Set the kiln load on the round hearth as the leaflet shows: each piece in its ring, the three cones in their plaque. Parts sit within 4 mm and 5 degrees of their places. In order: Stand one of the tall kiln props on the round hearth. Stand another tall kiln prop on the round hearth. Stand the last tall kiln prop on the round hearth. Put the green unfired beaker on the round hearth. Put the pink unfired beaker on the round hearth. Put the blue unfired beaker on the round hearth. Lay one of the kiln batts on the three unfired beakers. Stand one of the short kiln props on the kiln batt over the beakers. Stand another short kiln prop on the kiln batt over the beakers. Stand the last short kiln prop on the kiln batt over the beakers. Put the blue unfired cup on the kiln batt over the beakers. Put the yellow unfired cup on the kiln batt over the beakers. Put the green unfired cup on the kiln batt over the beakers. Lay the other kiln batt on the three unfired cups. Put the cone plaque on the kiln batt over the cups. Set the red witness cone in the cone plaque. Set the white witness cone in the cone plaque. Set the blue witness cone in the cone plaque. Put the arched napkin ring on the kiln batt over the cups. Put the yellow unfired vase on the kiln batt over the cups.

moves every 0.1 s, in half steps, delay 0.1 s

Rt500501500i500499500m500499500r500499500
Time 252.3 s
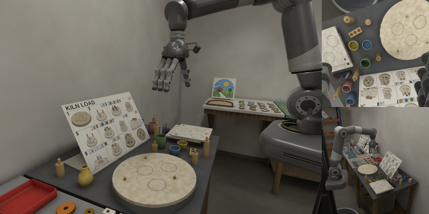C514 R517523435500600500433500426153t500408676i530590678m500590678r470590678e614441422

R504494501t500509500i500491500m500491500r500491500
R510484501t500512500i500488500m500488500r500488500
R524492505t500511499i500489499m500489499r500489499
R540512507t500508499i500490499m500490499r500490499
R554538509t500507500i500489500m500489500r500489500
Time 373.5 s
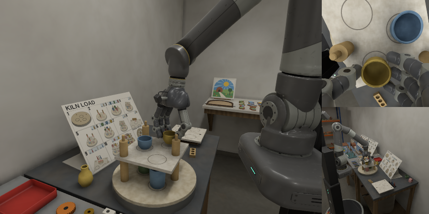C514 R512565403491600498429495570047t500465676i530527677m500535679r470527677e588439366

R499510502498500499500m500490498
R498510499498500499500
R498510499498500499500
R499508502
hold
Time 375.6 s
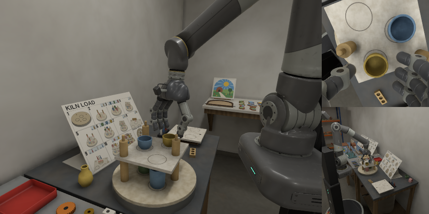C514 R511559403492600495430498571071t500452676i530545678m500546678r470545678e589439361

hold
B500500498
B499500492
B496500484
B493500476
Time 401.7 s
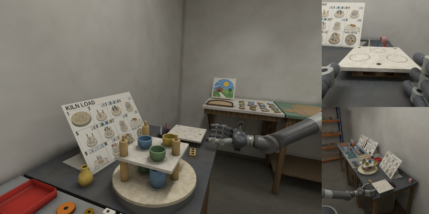C514 R574598481407500538538502592128t500424676i530575678m500575678r470564680e715542429

Rr500486500
Rr500486500
Rr500489499
Rr500492499
Rr500495498
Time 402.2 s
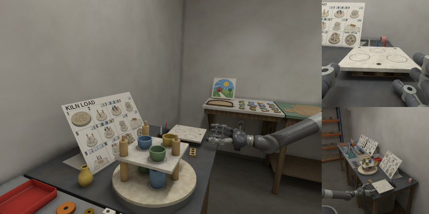C514 R574598481407500538538502592128t500423676i530575678m500575678r470544680e715542429

hold
hold
R486500506
R471500513501500502500
R467502514
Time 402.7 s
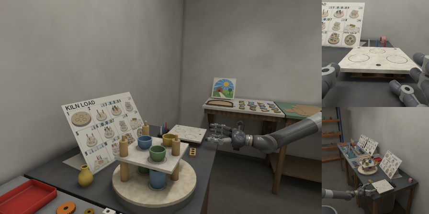C514 R572598483407500538538502593128t500423676i530575678m500575678r470539678e714542429

R471502513
R474498511
R474498509
R477498508
R484498506
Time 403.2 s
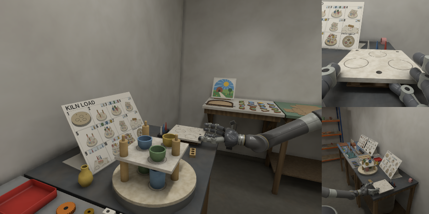C514 R565599486407499538538502593128t500423676i530575678m500575678r470539678e707544431

R490498506r500499501
R493498502
R494492500
R496486501r500501501
R498480499503500505500r500502501
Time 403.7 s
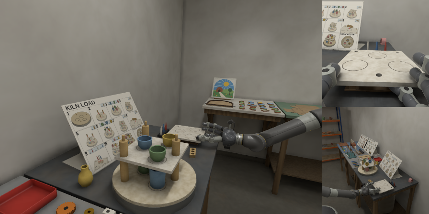C514 R563598487408499538538502592128t500423676i530575678m500575678r470537678e704545431

R500476500505500512500r500504500
R500480500508500517500r500505500
R502484499511500520500r500505499
R504486499512500524500r500506499
R504484499513500527500
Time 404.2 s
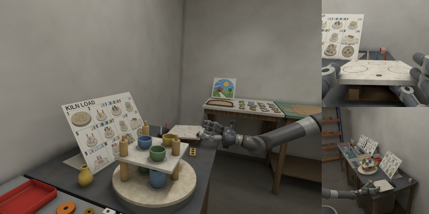C514 R563594486409486538538502592128t500424676i530575678m500575678r470539678e705550431

R503492497509500519500m500499500
R501496496r500504501
hold
hold
R498480493
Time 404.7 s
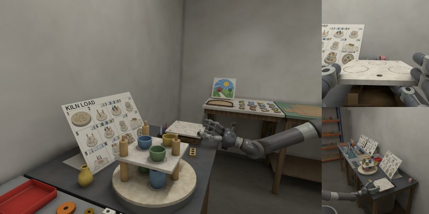C514 R563592486410477537538501592128t500425676i530575678m500576678r470540677e704557429

R494462484
R487444465
R479434450502500507500
R474432439
R471434434
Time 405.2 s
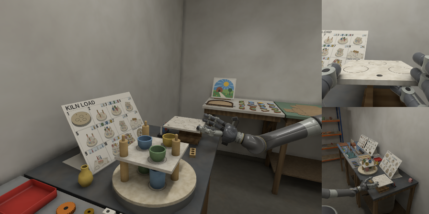C514 R560581478410476538538502592128t500425676i530575678m500576678r470540677e707552430

R470440429
R471442427
R471444427
R469444427504498507500
R467448424
